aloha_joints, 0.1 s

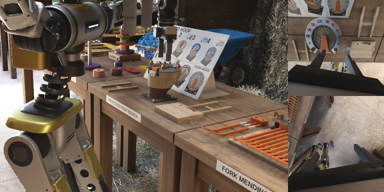R joints -5 126 27 93 -51 104 -161, 351 -381 383, 0 0 -100, 0 -100 0, 110. L joints 78 97 -64 134 -79 100 -107, 270 360 185, 0 0 -100, 56 -83 0, 64. Torso joints 425. Base. Camera 519 -1034 452, -22 93 -29, 97 24 4
[1.368, 1.687, -1.109, 2.335, -1.375, 1.742, -1.873, 0.58, -0.094, 2.208, 0.466, 1.632, -0.893, 1.813, -2.811, 1.00, 0.425, 0.000, 0.000, 0.000]

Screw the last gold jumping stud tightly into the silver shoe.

[1.400, 1.616, -1.023, 2.297, -1.309, 1.849, -1.484, 0.78, -0.094, 2.208, 0.466, 1.631, -0.893, 1.812, -2.811, 1.00, 0.425, 0.000, 0.000, 0.000]
